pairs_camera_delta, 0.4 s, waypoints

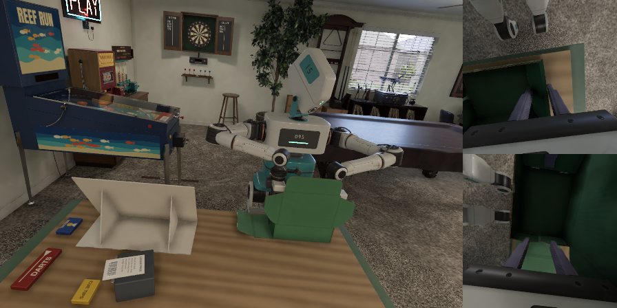R 177 251 1109, -8 92 38, -1 38 -93, 55. L 402 307 1135, -10 92 38, 99 10 3, 40. Base. Camera 1548, 9 -92 -38

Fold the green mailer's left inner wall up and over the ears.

R: position x=-3 y=+10 z=+3 rotation rx=+0.3 ry=-0.1 rz=+0.5 grip=+1 | L: position x=+0 y=+5 z=+1 rotation rx=+0.0 ry=+0.4 rz=-0.9 grip=-40 | base forward=+0 left=+0 turn_left=+0.0
